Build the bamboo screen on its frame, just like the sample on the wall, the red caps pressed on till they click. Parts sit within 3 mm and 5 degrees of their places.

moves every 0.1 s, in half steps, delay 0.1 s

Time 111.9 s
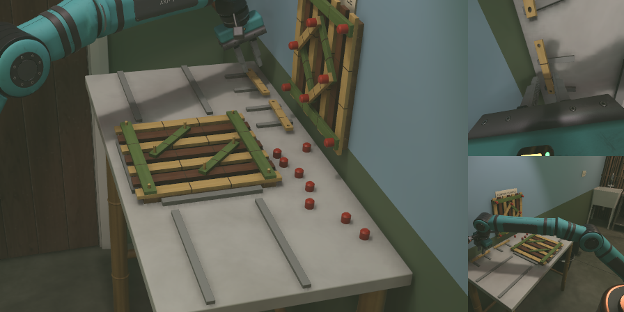C531 R518703684533594510411534471027

R503512499
R509526500
R514542503
R517546503
R515540502
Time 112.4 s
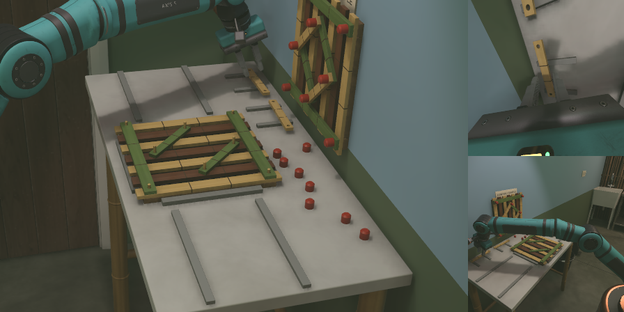C531 R519707684533594510410534471027

R512530500
R507518499
hold
hold
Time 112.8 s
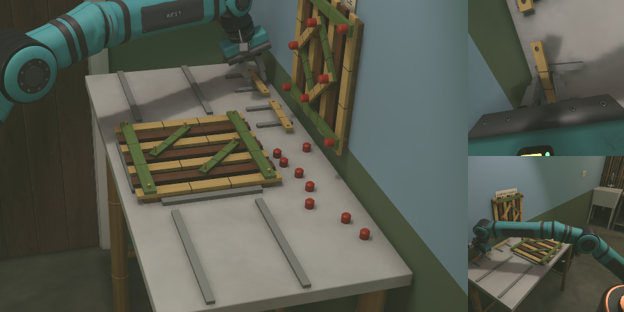C531 R522713685533594510410534471027

hold
R499498497500500500473
hold
hold
hold
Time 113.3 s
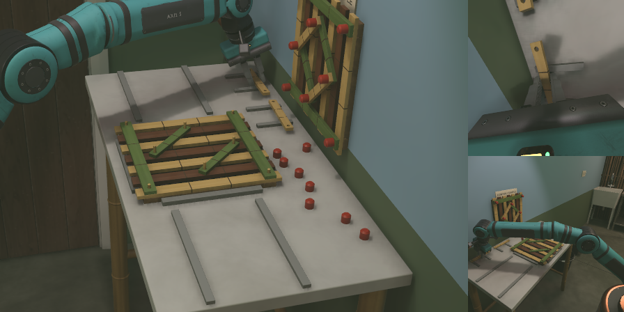C531 R522713685533594510410534471018

R495490497
R489472496
R482446492500498500500
R471418486503496499500
R463412463502488501500
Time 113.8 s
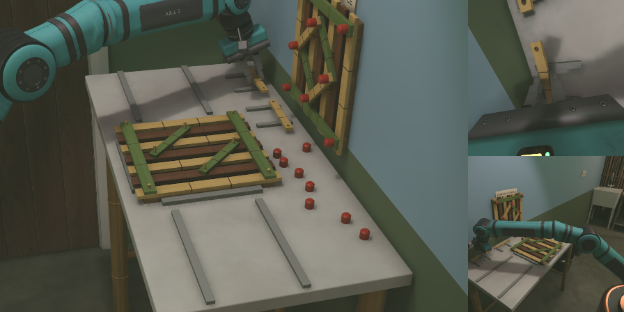C531 R520710684533594510411534471018

R457424430502480501500
R457448397500472500500
R460472376500468500500
R459486369500464500500
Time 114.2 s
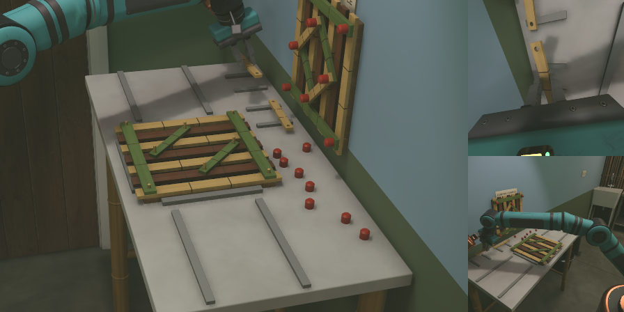C531 R514698675532594514414534462018

R461496365499462502500
R461496365499460502500
R461496365499460502500
R460496367499460502500
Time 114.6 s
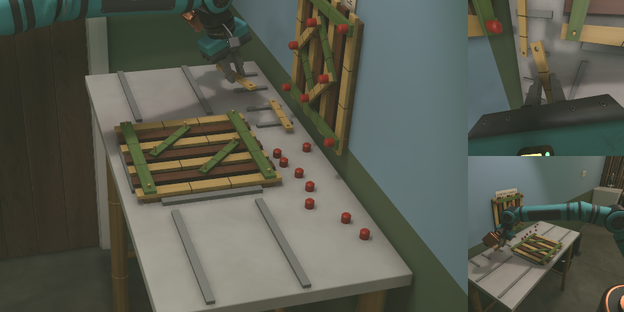C531 R507696653528594520425535444018

R460498367499462502500
R461500365499464502500
R461502365500464500500
R464508376500468500500
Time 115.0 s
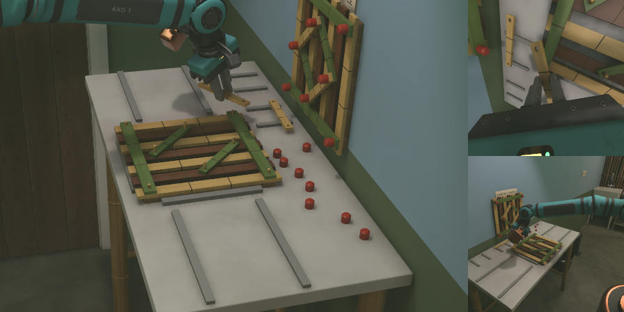C531 R500697630522594526440534428018

R469516397500474500500
R478522425499482502500
R486524455497488501500
R492518477
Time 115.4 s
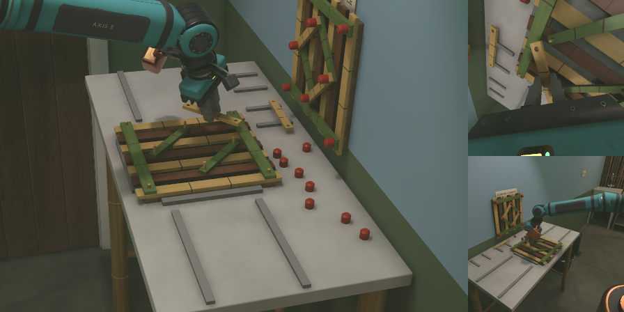C531 R495699611517594530453535419018

hold
R497502498500500500500
hold
hold
hold
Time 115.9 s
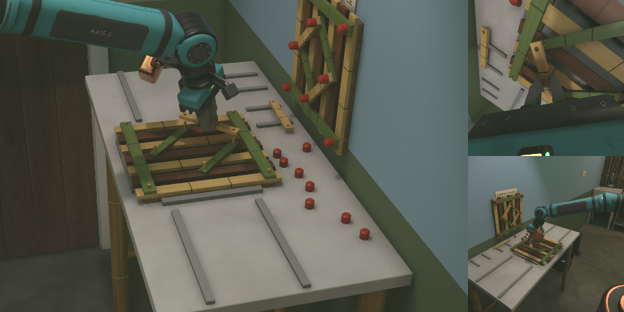C531 R494702608516594530455534417018

hold
hold
R499498502
hold
hold
R497496501
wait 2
R498508499
